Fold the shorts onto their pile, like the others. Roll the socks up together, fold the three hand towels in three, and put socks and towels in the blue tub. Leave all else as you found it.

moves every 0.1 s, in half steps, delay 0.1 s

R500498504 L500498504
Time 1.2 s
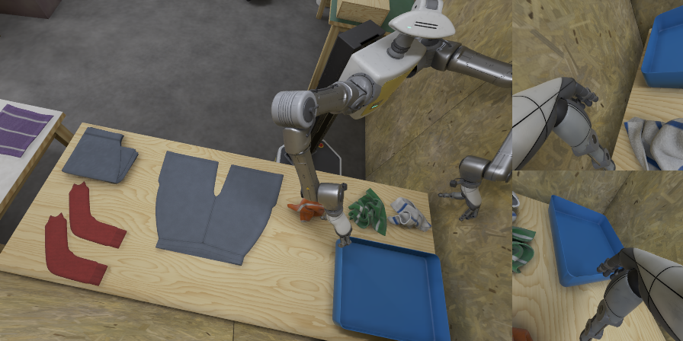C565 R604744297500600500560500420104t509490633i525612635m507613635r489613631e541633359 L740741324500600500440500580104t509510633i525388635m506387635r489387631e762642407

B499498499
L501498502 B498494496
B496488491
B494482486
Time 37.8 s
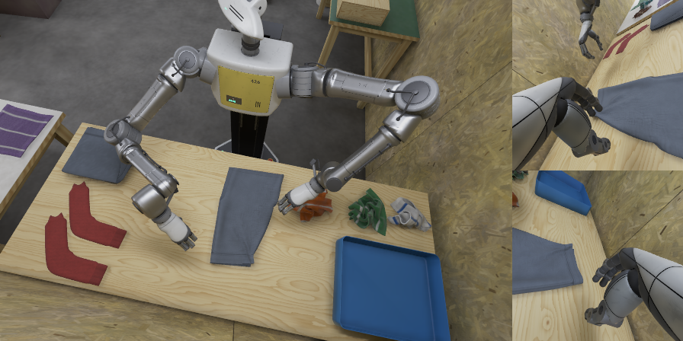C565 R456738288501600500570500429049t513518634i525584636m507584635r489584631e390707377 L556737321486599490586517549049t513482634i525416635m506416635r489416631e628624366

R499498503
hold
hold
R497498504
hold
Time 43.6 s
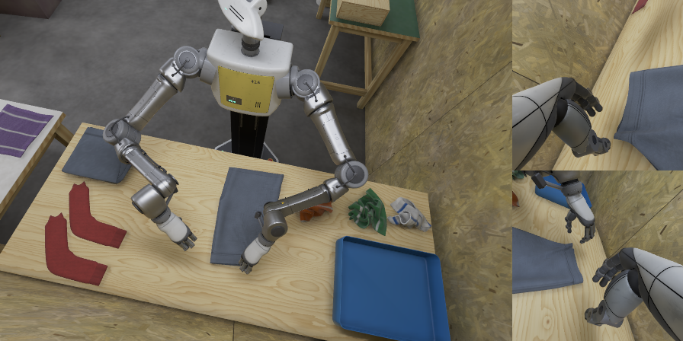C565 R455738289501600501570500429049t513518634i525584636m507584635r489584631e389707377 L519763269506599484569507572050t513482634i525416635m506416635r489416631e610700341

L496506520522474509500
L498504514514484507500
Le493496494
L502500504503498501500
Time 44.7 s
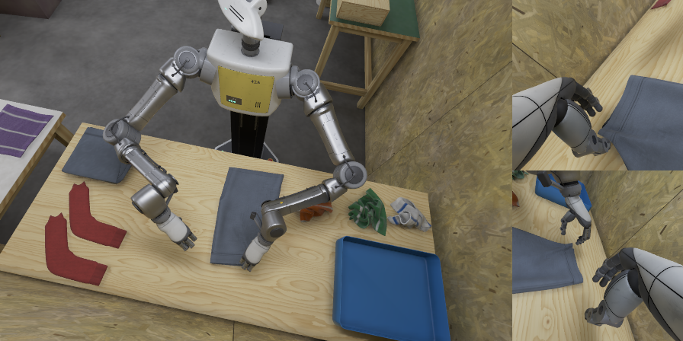C565 R455738289501600501570500429049t513518634i525584636m507584635r489584631e389707377 L518765273500600500556500583050t513482634i525416635m506416635r489416631e609701340

hold
hold
R512508497498502501500
R526520490498506501500
R540534481500510500500 L501500502
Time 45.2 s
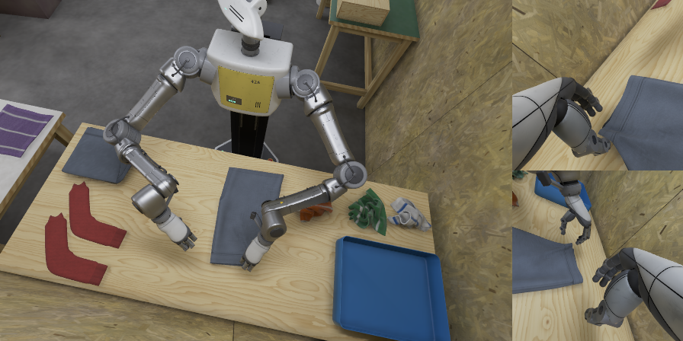C565 R457739288500600500569500428049t513518634i525584636m507584635r489584631e391708376 L518764273500600500556500583050t513482634i525416635m506416635r489416631e609701340

R551542476500512500500
R556546474500514500500 L501502502
R557546475498514501500 L501502502499500498500
R554546474498514501500 L500504504
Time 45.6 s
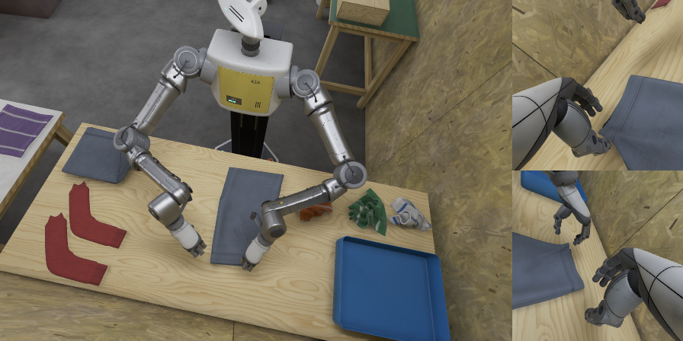C565 R466747283500600501563500423049t513518634i525584636m507584635r489584631e399713372 L519765273500600500556500583050t513482634i525416635m506416635r489416631e609701340

R552548475498516501500 L500504504
R552552478498518501500 L499506503
R550556479498520501500 L501510502
R539562484498520501500 L499516503
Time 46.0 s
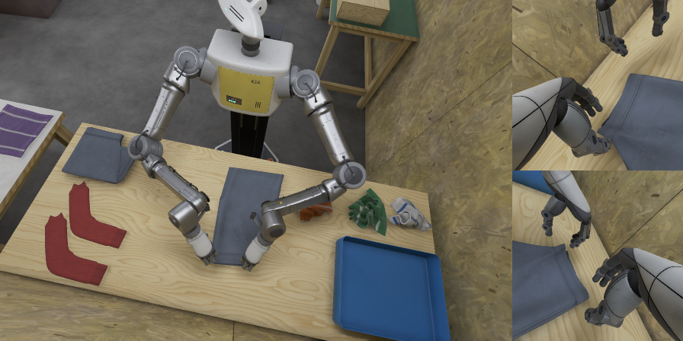C565 R479759277500600501552501415049t513518634i525584636m507584635r489584631e414721368 L519767273500600500556500583050t513482634i525416635m506416635r489416631e608702341

R529568491498516501500 L499522503
R521572497 L499536503
R513570500498504501500 L499550503
R507552501 L499550503
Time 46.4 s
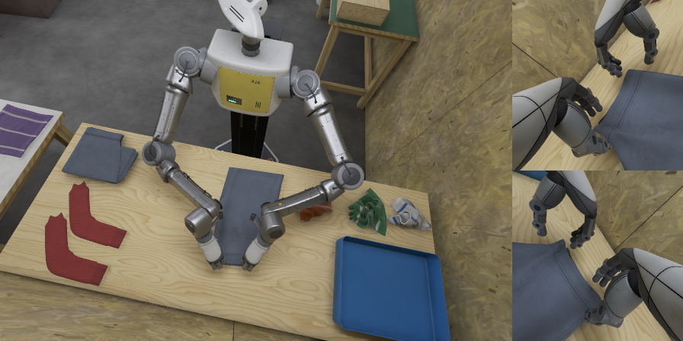C565 R485774274500600501545501410049t513518634i525584636m507584635r489584631e423728369 L519773273500600500556500583050t513482634i525416635m506416635r489416631e607707342

R503532501 L499540503
R499514503 L499520503
L500506504
L499498503
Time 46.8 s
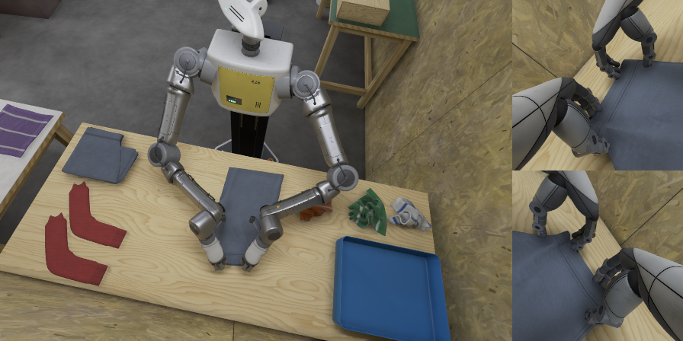C565 R485781274499600500544501410049t513518634i525584636m507584635r489584631e424730370 L519781273501600500556499583050t513482634i525416635m506416635r489416631e605711343

hold
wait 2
R499498503 L499498503
R499502503 L499500503
L499502503
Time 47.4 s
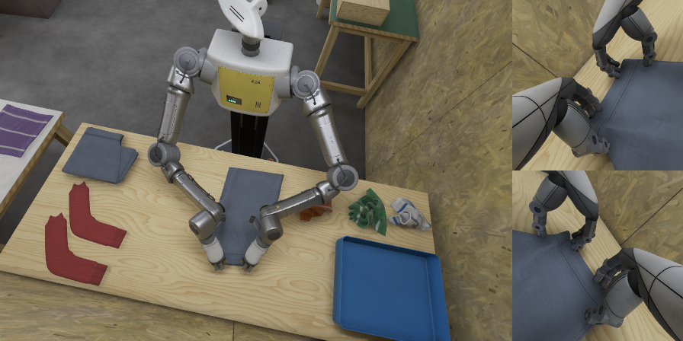C565 R485780274499600500544500410049t513518634i525584636m507584635r489584631e424730370 L519781273500600500556500583050t513482634i525416635m506416635r489416631e605711343

R499502503 L499502503
L499502503
R499502503
R501502502 L499500503
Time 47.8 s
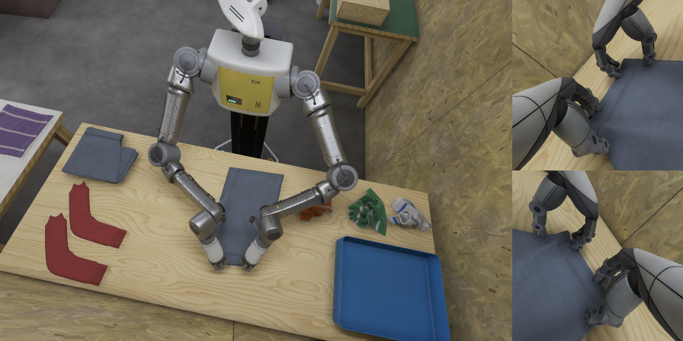C565 R485781274499600500544500410049t513518634i525584636m507584635r489584631e424730370 L519782273500600500556500583050t513482634i525416635m506416635r489416631e605711343

R499502503 L499502503
R499502503
hold
R499502503 L499500503
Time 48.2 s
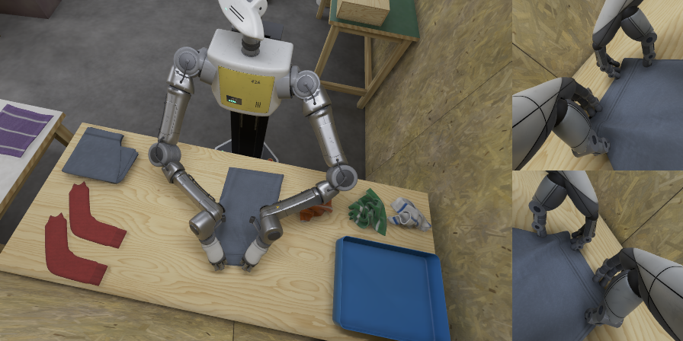C565 R485782274499600500544500410049t513518634i525584636m507584635r489584631e425730370 L519782273500600500556500583050t513482634i525416635m506416635r489416631e605712343

R499502503 L499502503
R499502503
R499502503 L499502503
R499504503t500499500 L499504503
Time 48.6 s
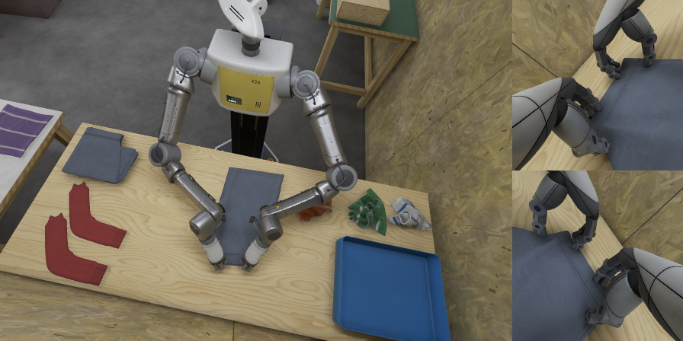C565 R485783274499600500544500410049t513518634i525584636m507584635r489584631e425731370 L519782273500600500556500583049t513482634i525416635m506416635r489416631e605712343

Ri499500499
R499504503
L499504503
R499504503 Lm501500500
Ri500500501 L499504503
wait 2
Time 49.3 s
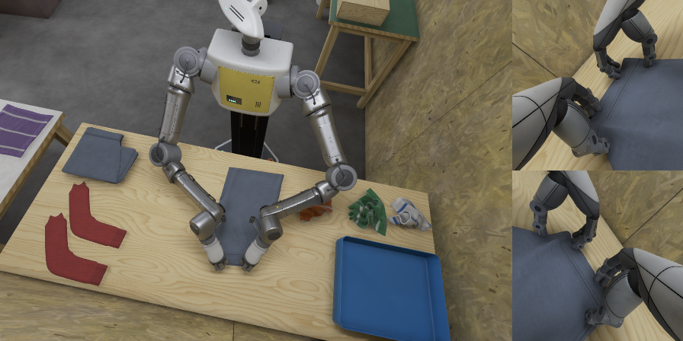C565 R485783274499600500544500410049t513518634i525584635m507584635r489584631e425731370 L519783273500600499556500583049t513482634i525417635m507417635r489416631e605712343

Rt501503500i500498500m500497500r500496500 Lt501496500i500503500m500503500r500503500
Rt501505500i500495500m500495500r500495500 Lt501495500i500505500m500504500r500505500
Rr500495500 Lt501495500m500504500r500505500
R499506503500500500500t501505500i500495500m500495500r500495500 Lt501495500i500505500m500504500r500505500
Rt501505500i500495500m500495500r500495500 L502506504t501496500i500505500m500504500r500505500
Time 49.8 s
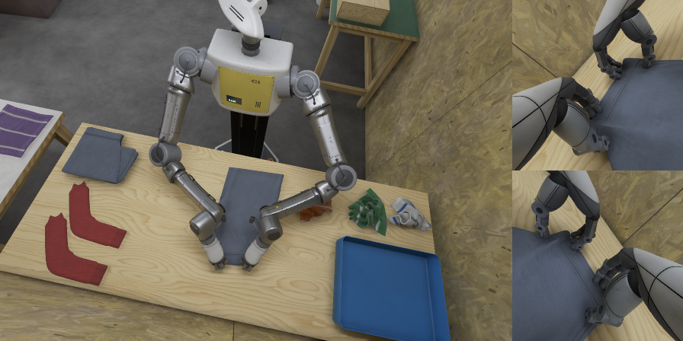C565 R486783274500600500544500410044t514520634i525581636m507580635r489579631e425731370 L519783273500600499556501583042t514478634i525419635m507420635r489421631e605713343

R497506504t501505500i500494500m500495500r500495500 Lt501496500i500505500m500504500r500505500
Rt501506500m500495500r500495500 L502504504t501496500i500506500m500504501r500505500
Rt501506500i500493500m500495500r500495500 Lt501496500m500504501r500505500
Rt501507500m500495500r500495500 Lt501495500i499506500m499505500r500505500
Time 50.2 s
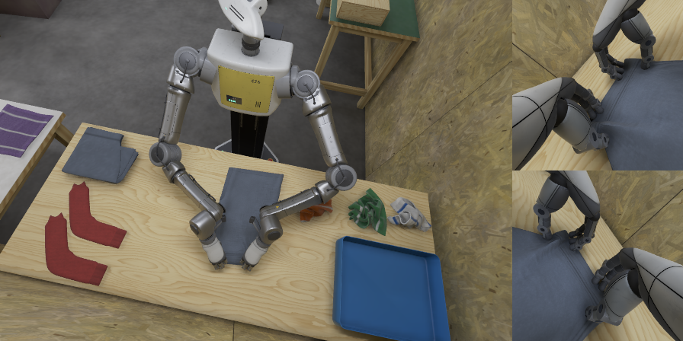C565 R486783274500600499544499410038t514522635i525579636m507574635r489573631e425731370 L519783273500600499556501583035t515474634i526422636m507423636r489427631e605713343

Rt501507500i499492500m500495500r500495500 L502506504t501495500i499507500m499506500r500505500
Rt501508499i499497499m500495500r500495500 Lt501495500i499508500m500506500r500505500
Rt501508499m500494500r500495500 Lt501495500i499509499m500506500r500505500
R495506503t501508499m500494500r500495500 Lt501495500i499504499m500507499r500505500
